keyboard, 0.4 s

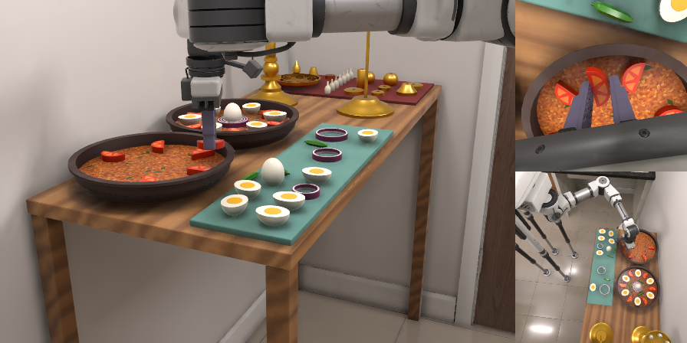R -92 332 1067, 0 100 0, 1 0 -100, 21. Base. Camera 411, -1 35 94, 100 2 0

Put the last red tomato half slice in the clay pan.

> a91 s27 q13 x1
